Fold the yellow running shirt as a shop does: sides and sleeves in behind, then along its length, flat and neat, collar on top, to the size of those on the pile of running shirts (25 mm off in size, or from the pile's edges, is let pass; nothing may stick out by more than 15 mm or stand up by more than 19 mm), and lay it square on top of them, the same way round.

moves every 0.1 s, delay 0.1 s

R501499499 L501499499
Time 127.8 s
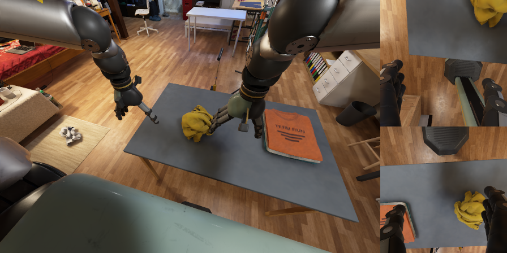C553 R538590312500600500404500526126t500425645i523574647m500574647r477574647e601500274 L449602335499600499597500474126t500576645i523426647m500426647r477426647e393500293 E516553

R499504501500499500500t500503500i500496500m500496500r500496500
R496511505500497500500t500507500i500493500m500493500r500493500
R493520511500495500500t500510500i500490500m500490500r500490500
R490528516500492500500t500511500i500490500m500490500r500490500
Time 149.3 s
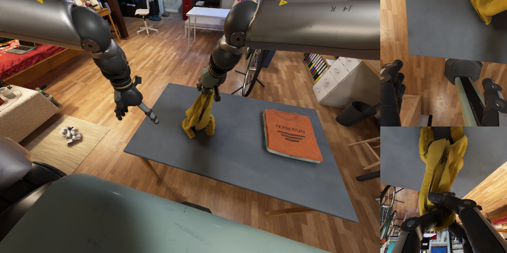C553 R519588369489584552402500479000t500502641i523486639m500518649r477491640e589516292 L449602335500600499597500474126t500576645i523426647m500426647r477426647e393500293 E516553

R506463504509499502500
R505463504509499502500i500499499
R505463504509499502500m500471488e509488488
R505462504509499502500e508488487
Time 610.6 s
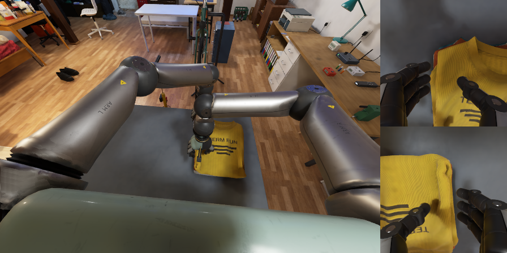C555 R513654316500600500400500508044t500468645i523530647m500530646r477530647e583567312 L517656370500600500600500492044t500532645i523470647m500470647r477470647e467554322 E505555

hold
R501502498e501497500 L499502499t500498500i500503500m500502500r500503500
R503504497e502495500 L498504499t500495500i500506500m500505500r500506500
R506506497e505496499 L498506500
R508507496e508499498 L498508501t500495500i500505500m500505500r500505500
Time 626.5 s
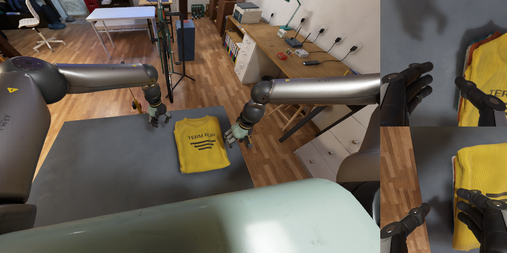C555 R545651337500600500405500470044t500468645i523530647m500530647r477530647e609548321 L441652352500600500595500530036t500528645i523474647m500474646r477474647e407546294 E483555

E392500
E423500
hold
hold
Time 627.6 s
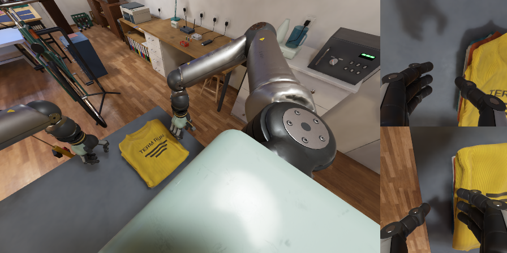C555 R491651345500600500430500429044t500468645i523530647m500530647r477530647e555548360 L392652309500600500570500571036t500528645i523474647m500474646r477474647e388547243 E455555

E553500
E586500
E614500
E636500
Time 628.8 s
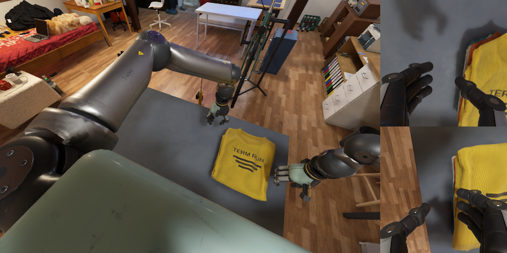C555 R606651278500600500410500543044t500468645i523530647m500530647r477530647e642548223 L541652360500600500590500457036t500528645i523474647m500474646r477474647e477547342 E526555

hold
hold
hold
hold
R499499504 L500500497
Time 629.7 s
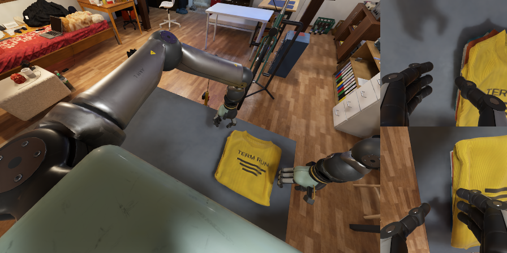C555 R609651279500600500412500547044t500468645i523530647m500530647r477530647e641548221 L547653356500600500589500453036t500528645i523474647m500474646r477474647e482547342 E528555

R501500519 L508500489
R502500519 L508500489
R502500518e494497520 L507501489
R501500518 L507501489
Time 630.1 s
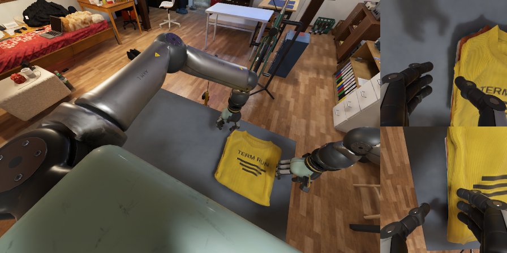C555 R610652288500600500412500547044t500468645i523530647m500530647r477530647e640548228 L551653352500600500589500453036t500528645i523474647m500474646r477474647e485548341 E528555

R501500520 L508500489
R501501519 L508500489
R502500519 L508500489
R502500518 L507500489
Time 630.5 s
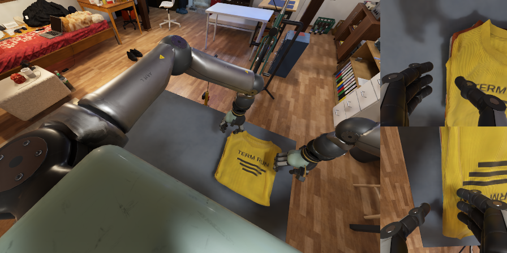C555 R611653297500600500412500547044t500468645i523530647m500530647r477530647e637547237 L556654347500600500589500453036t500528645i523474647m500474646r477474647e490549339 E528555

R501500518 L507500489
R501501518 L507501489
R502501519 L507501489
R501501519 L508501489
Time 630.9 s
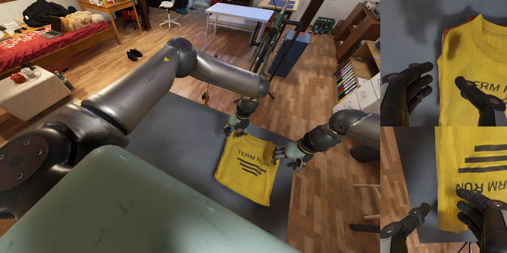C555 R612653306500600499412500547044t500468645i523530647m500530647r477530647e634548244 L560654342500600500589500453036t500528645i523474647m500474646r477474647e493549337 E528555

R501501519 L508502489
R501503518 L507503489
R500504518 L506504488
R499507517 L506505489
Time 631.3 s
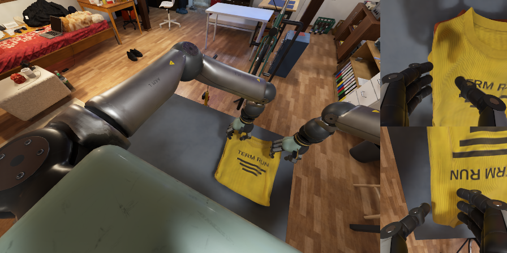C555 R613655313500600499412500547044t500468645i523530647m500530647r477530647e631549249 L563656338500600500588500453036t500528645i523474647m500474646r477474647e496551335 E528555

R499509516 L506508489
R499511514e489507517 L505510489
R498512513e489506518 L504511490
R498513512 L503512491
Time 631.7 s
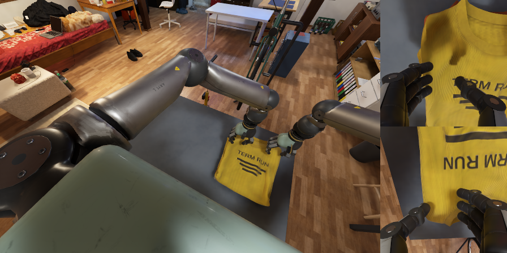C555 R613660320499600499412500547044t500468645i523530647m500530647r477530647e627552256 L566660333500600500588500453036t500528645i523474647m500474646r477474647e500554333 E528555

R498515509 L502514493
R498516504 L501516496
R499516501 L499518498
R499513499 L499514499
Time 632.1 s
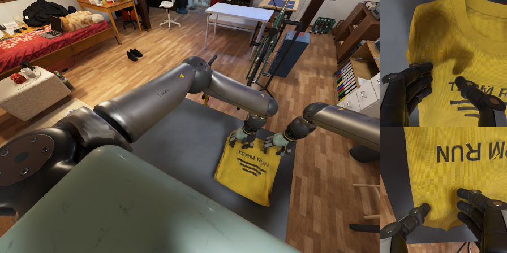C555 R613667323499600499412500547044t500468645i523530647m500530647r477530647e624556260 L568667331500600500588500453036t500528645i523474647m500474646r477474647e503558331 E528555

R499508499 L498510500
R498504499 L498505500
hold
Li500499500
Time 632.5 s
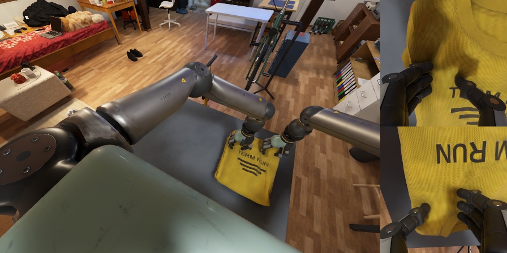C555 R613670324500600500412500547044t500468645i523530647m500530647r477530647e623559261 L568671331500600500589500453036t500528645i523475647m500474646r477474647e504561330 E528555

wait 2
R498501500r500499500
Rt500500501 L497501500
R497502500m500501500 Lm500500501
R496502501m500501499r500500499 L496502500
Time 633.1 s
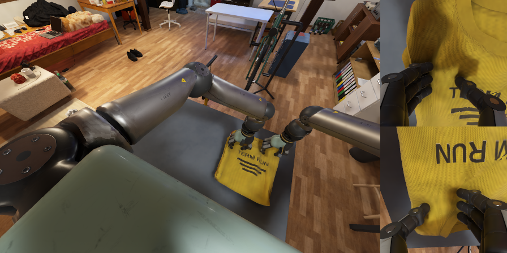C555 R612670324500600500412500547044t500468645i523530647m500529647r477530647e623559262 L568671332500600500589500454036t500528645i523475646m500474646r477474646e503561330 E528555

R495502502i500501500 L495502501i500498501
R494502502m500502500 L494501501
R493502502r500501500 L494500501t500499500
R493502502t500502500i500503501m500503501 L494501501m500498500
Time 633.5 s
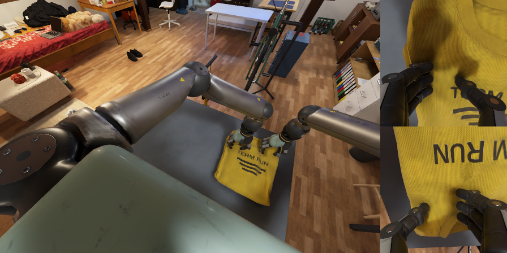C555 R611670325500600500412500547044t500467646i523528646m500528646r477529646e622559263 L566671332500600500588500453035t500528645i523475646m500475647r477475646e502561331 E528555

R493501503t500503499 L494501501
R493501503t500504499i500504501r500501501 L494501501i500497501r500498501
R494502502m500503501 L495501501
R495501501t500504499 L495500501m500498501
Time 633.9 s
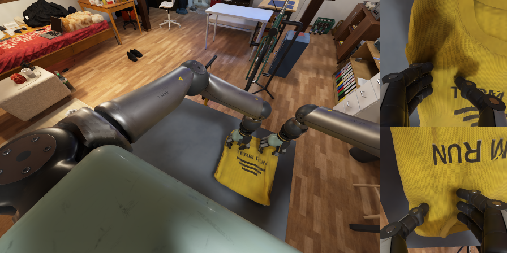C555 R610670326500600499412500547044t500467645i523529646m500529646r477530646e621559264 L565671332500600500588500453035t500528645i523475646m500475647r477475646e501561332 E528555

Rm500504501 Lr500497501
Ri500503501 L497501500
Li500497501m500498500
hold
Rm500503502 Li500496500
R497498500 L497497500
R497493500i500502500m500503501 L497493500r500497500
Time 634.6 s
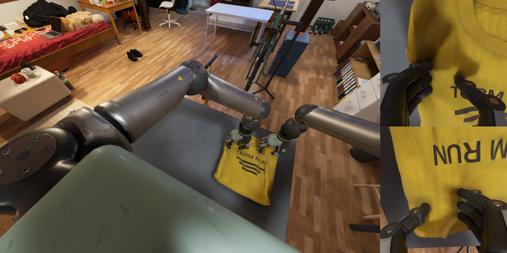C555 R609670326500600500412500547044t500469645i523531647m500530647r477530647e621560264 L565671332500600500588500453036t500528645i523474647m500474647r477474647e501561332 E528555

R497487497 L497487501m500499500
R498482492i500500499 L496482501i500499500m500501500
R499480488t500499500i500498499m500499499 L495480502i500502500r500501500
R498480487i500498500m500497499 L495481503
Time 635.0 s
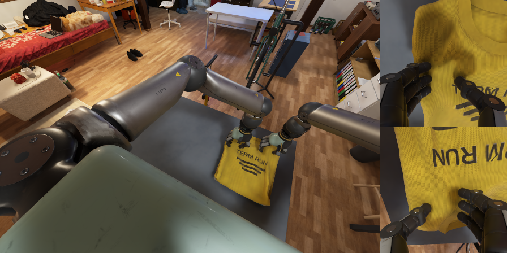C555 R609666324500600500412500547045t500470644i523532647m500533648r477530647e623557261 L564666332500600500589500453037t500527645i523471647m500473647r477472647e499557333 E528555

R497485484t500498500 L493483505
R496489482e508492489 L491487506r500501500
R495492480 L491490507i500501500
R494495479 L491491508
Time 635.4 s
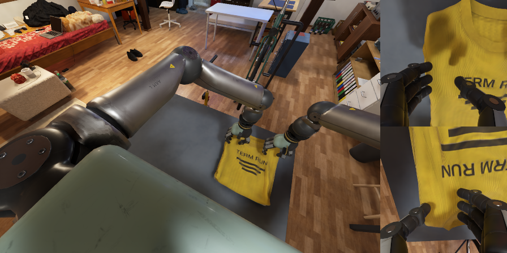C555 R608660318500600500412500547044t500469644i523530647m500530647r477530647e627552255 L561660335500600500588500453036t500527645i523473647m500474647r477473647e495553336 E528555

R494497479 L490493507
R494498478 L490494507
R494499478 L490495507
R494499478 L490494507
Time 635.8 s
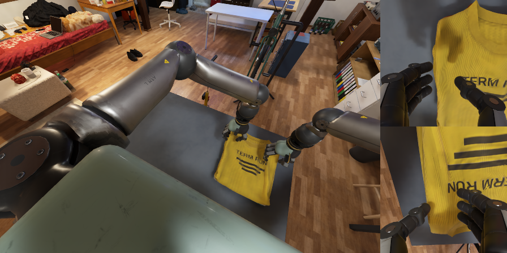C555 R606659308500600500412500547044t500469644i523530647m500530647r477530647e632552248 L558657338500600500588500453036t500527645i523474647m500474647r477473647e492551338 E528555

R494498478 L489494508
R494498479e505497489 L490495508
R494499479 L489495508
R493499479 L489495507
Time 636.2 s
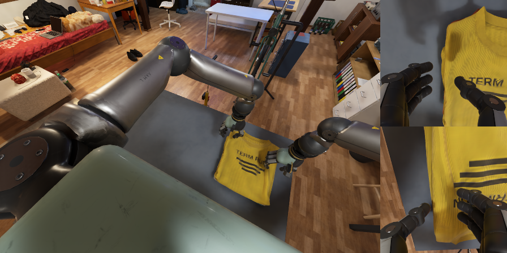C555 R604658299500600500412500547044t500469644i523530647m500530647r477530647e635551242 L554655342500600500588500453036t500527645i523474647m500474647r477473647e487549340 E528555

R493501478 L488495509
R494502478 L487495510
R494503478 L485496512
R494505479 L484497513
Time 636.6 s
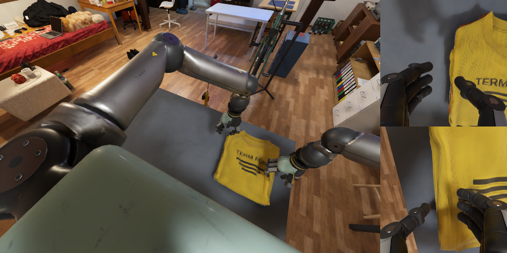C555 R602659290500600500412500547044t500469644i523530647m500530647r477530647e637552236 L549653346500600500588500453036t500527645i523474647m500474647r477473647e483548342 E528555

R494505483 L485497512
R495503488 L488498509
R497501493 L493499505
L497499501
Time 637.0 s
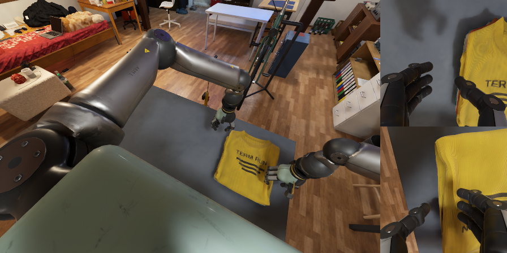C555 R601661283500600500412500547044t500469644i523530647m500530647r477530647e639554231 L543652351500600500589500453036t500527645i523474647m500474647r477473647e477546344 E528555

hold
R499499499
R499499499
R499500499
R499502498
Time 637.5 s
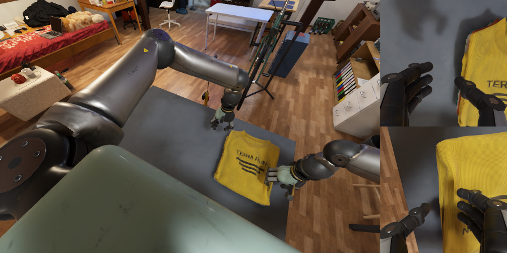C555 R600662282500600500412500547044t500469644i523530647m500530647r477530647e639554231 L543652352500600500589500453036t500527645i523474647m500474647r477473647e477546344 E528555

R498503496
R498504495
R498505495
R499506496
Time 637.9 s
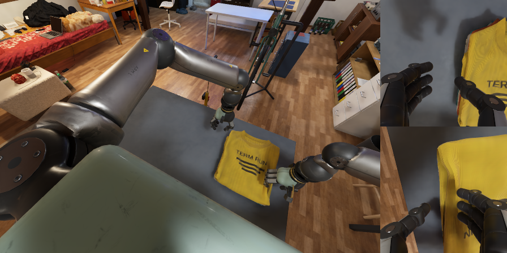C555 R600663280500600500412500547044t500469644i523530647m500530647r477530647e639555230 L543652352500600500589500453036t500527645i523474647m500474647r477473647e477546344 E528555

R500506497e500502501
R501506497e500499502
R501505497e500502500
R501505498e500504500
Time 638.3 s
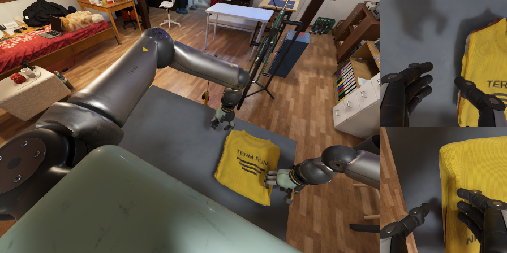C555 R601665279500600500412500547044t500469644i523530647m500530647r477530647e639555230 L543651352500600500588500453036t500527645i523474647m500474647r477473647e477546344 E528555

R501507497e500505500
R500507497e499505502
R501506499e499504502
R501507499e499503503
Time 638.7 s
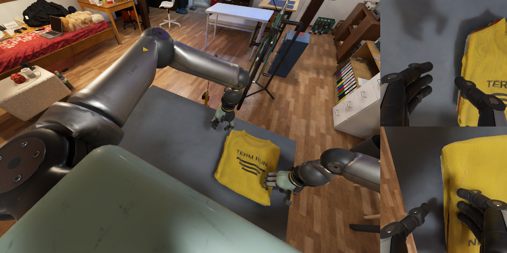C555 R602669278500600500412500547044t500469644i523530647m500530647r477530647e639556229 L543651352500600500588500453036t500527645i523474647m500474647r477473647e477546344 E528555

R501505498e500501501
R501503498e500503500
R501503498r500499500e500504500
Re499502503
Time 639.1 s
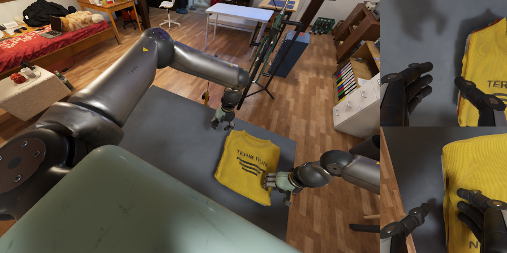C555 R602670278499600500411499547044t500469644i523530647m500530647r477531647e640557229 L543651352500600500588500453036t500527645i523474647m500474647r477473647e477546344 E528555

hold
hold
R501498498
R501493498i500499500r500498500
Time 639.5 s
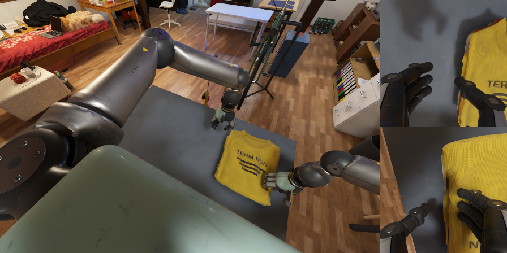C555 R603670278499600500412499547044t500469644i523530647m500530647r477531647e640557228 L543651352500600500589500453036t500527645i523474647m500474647r477473647e477546344 E528555

R501487498m500499500
R501482498
R501481498
R502481497r500501500
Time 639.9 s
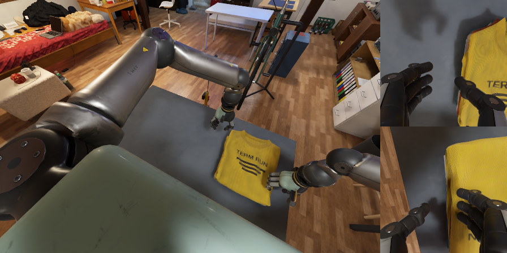C555 R603665277500600500412500547044t500469644i523530647m500530647r477529647e640555227 L543651352500600500588500453036t500527645i523474647m500474647r477473647e477546344 E528555

R504481497
R506482497
R509485496
R511487495
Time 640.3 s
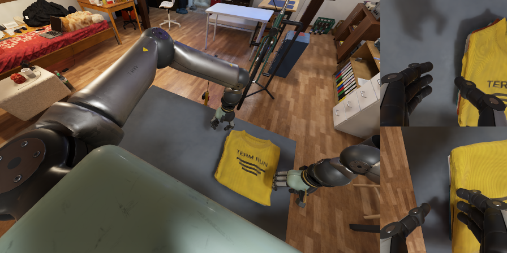C555 R606657276500600500412500547043t500469644i523530647m500530647r477530647e641551222 L543651352500600500589500453036t500527645i523474647m500474647r477473647e477546344 E528555

R513488494
R514488495
R513488495e501493489
R512489495e501492490
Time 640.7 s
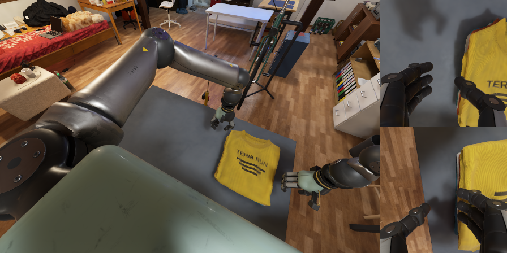C555 R612652274500600500412500547043t500469644i523530647m500530647r477530647e642549216 L543651352500600500588500453036t500527645i523474647m500474647r477473647e477546344 E528555

R510491496
R507493497
R503496498
hold
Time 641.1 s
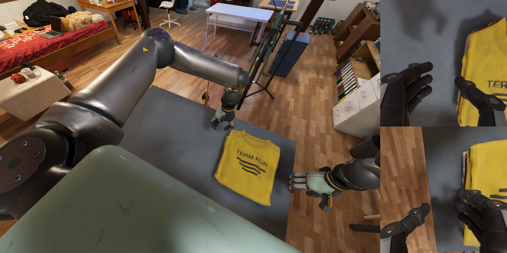C555 R617649273500600500412500547043t500469644i523530647m500530647r477530647e642547211 L543651352500600500589500453036t500527645i523474647m500474647r477473647e477546344 E528555

hold
hold
E492500
E470500
E438500
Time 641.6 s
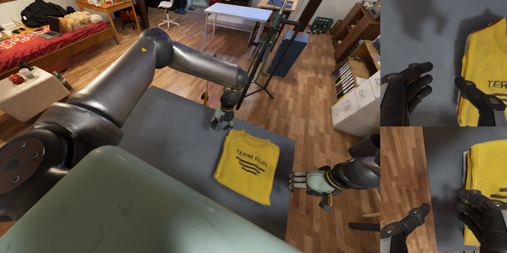C555 R616649275500600500411500545043t500469644i523530647m500530647r477530647e643547214 L541651352500600500589500455036t500527645i523474647m500474647r477473647e475546344 E527555

E405500
E380500
E366500
E366500
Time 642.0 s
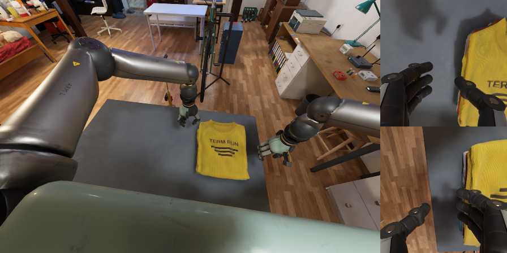C555 R589649317500600500400500506043t500469644i523530647m500530647r477530647e638547271 L489651358500600500600500495036t500527645i523474647m500474647r477473647e432546323 E503555

E382500
E410500
E446500
hold
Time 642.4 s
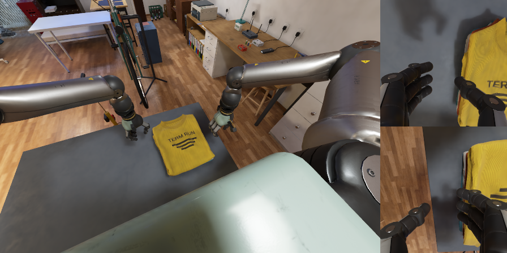C555 R535649348500600500410500455043t500469644i523530647m500530647r477530647e599547333 L427651334500600500589500545036t500527645i523474647m500474647r477473647e395546276 E474555

hold
hold
hold
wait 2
L501500499501500499500t500502500i500499500m500499500r500499500
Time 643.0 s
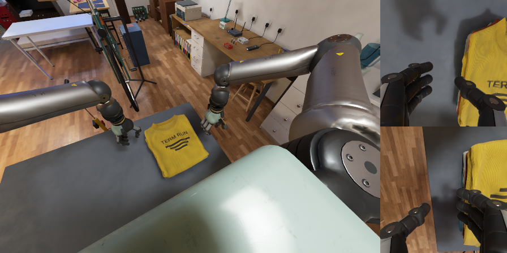C555 R531649349500600500412500453043t500469644i523530647m500530647r477530647e596547336 L424651332500600500588500548036t500527645i523474647m500474647r477473647e394546273 E472555

L502501499502500497500t500505500i500495500m500495500r500495500
L504502498503500495500t500509500i500492500m500492500r500492500
L505502498503500494500t500511500i500489500m500489500r500489500
L506502499504500493500t500513500i500488500m500488500r500488500
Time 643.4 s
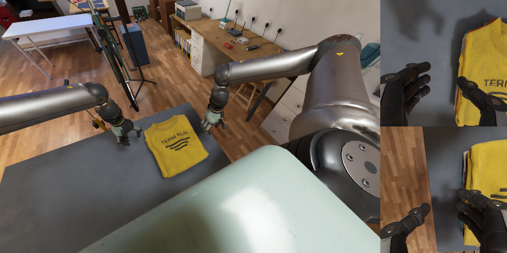C555 R531649349500600500412500453043t500469644i523530647m500530647r477530647e596547336 L426652332505600503588494547045t500532645i523469647m500469647r477468647e391547271 E472555

L506502499504500492500t500513500i500488500m500488500r500488500
L506503499504500493500t500513500i500488500m500488500r500488500
L506503499504500493500t500513500i500488500m500488500r500488500
L506503499503500493500t500510500i500490500m500490500r500491500
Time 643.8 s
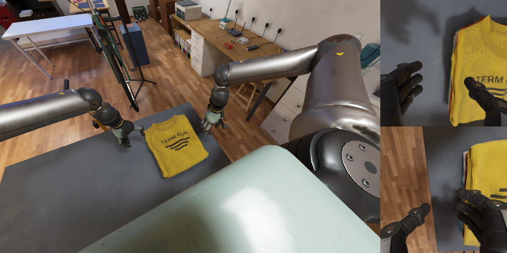C555 R531649349500600500412500453043t500469644i523530647m500530647r477530647e596547336 L429654333517598510586481547076t500548645i523453647m500453647r477453647e385551266 E472555

L506503499503500493500t500507500
L506503499504500493500
L506505499504500493500
L506505499504500494500
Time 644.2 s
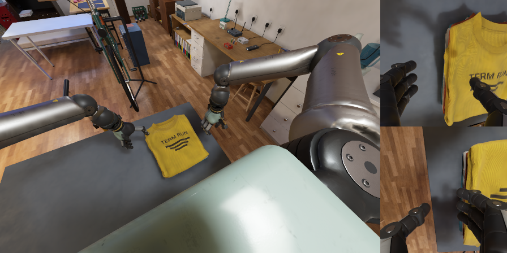C555 R531649349500600500412500453043t500469644i523530647m500530647r477530647e596547336 L432655333525596514584471546088t500554645i523447647m500447647r477448647e383553263 E472555

L507506500503500494500
L507506501503500495500
L507507500503500495500
L508507500503500495500
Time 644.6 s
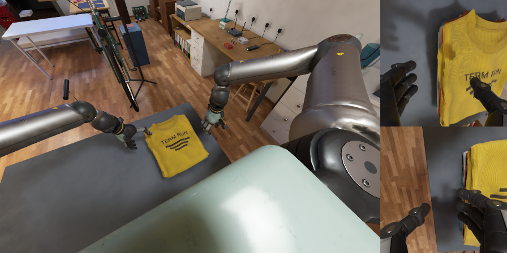C555 R531649349500600500412500453043t500469644i523530647m500530647r477530647e596547336 L435658334533593518581462544089t500554645i523447647m500447647r477448647e381558260 E472555

L507507500503500495500
L506507500502500495500
L506507500502500495500
L507508500503500496500
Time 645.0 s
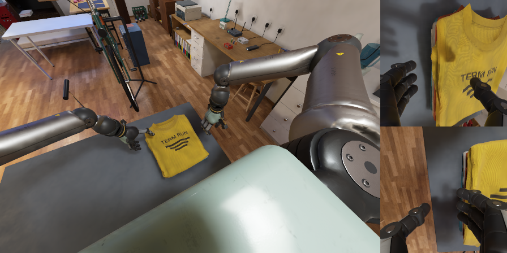C555 R531649349500600500412500453043t500469644i523530647m500530647r477530647e596547336 L439662335541589522578454542089t500554645i523447647m500447647r477448647e380563258 E472555

L506508501503500496500
L505508501
L504508501
L504507500
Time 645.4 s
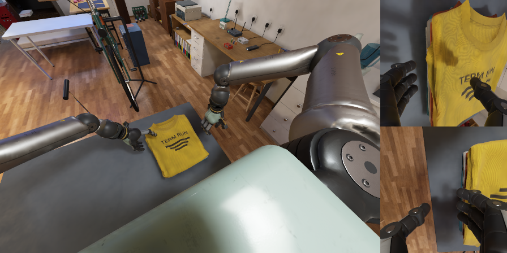C555 R531649349500600500412500453043t500469644i523530647m500530647r477530647e596547336 L441666336544587524576450541089t500554645i523447647m500447647r477448647e380567258 E472555

L502505500
L501502499
hold
hold
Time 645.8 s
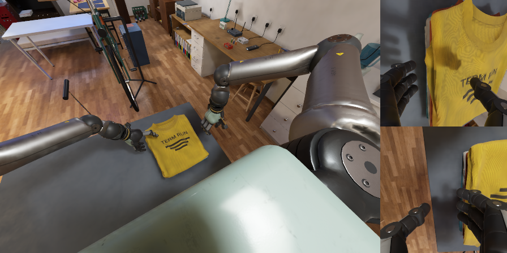C555 R531649349500600500412500453043t500469644i523530647m500530647r477530647e596547336 L442667336544587524576450541089t500554645i523447647m500447647r477448647e381568259 E472555

hold
L500499500
L501499501
L503499502
L503498502
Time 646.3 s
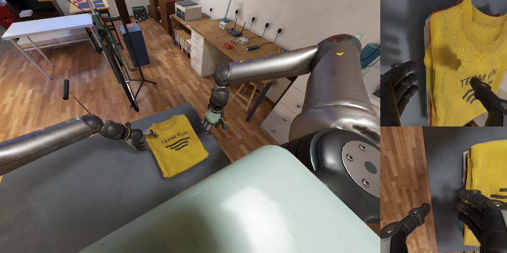C555 R531649349500600500412500453043t500469644i523530647m500530647r477530647e596547336 L442667336544587524576450541089t500554645i523447647m500447647r477448647e381568259 E472555

L503498502
L503499502
L504499502
L504499502
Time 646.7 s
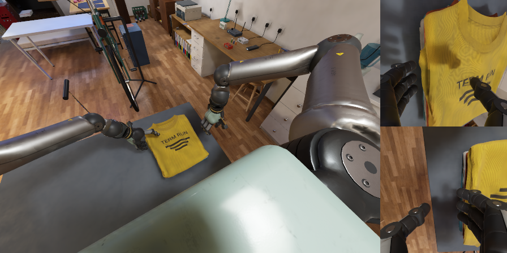C555 R531649349500600500412500453043t500469644i523530647m500530647r477530647e596547336 L444667338544587524576450541089t500554645i523447647m500447647r477448647e383568261 E472555

L504499501
L504499501
L504499501
L504499501
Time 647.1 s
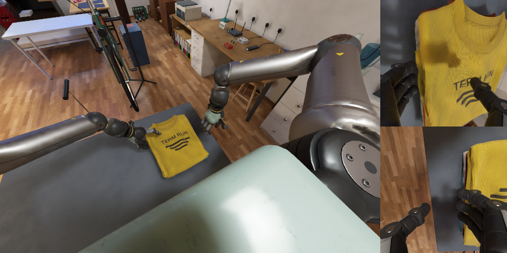C555 R531649349500600500412500453043t500469644i523530647m500530647r477530647e596547336 L446667339544587524576450541089t500554645i523447647m500447647r477448647e384569262 E472555

L505499501
L505499501
L503499500
L502499500
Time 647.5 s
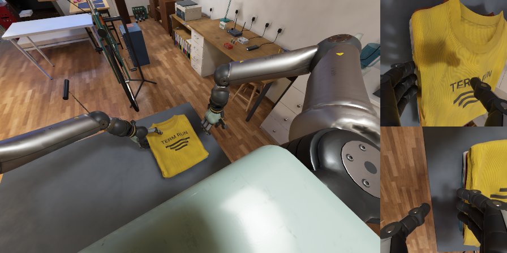C555 R531649349500600500412500453043t500469644i523530647m500530647r477530647e596547336 L448667340544587524576450541089t500554645i523447647m500447647r477448647e385569263 E472555

hold
hold
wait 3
L498499498
L496499497
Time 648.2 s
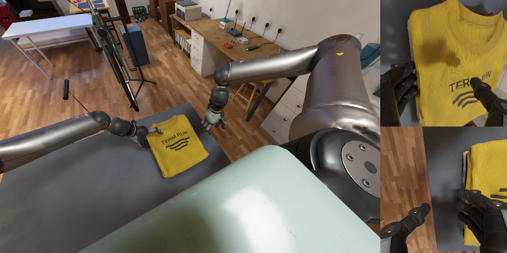C555 R531649349500600500412500453043t500469644i523530647m500530647r477530647e596547336 L448667340544587524576450541089t500554645i523447647m500447647r477448647e385569263 E472555

L495499495
L493499495
L492498495
L492498495
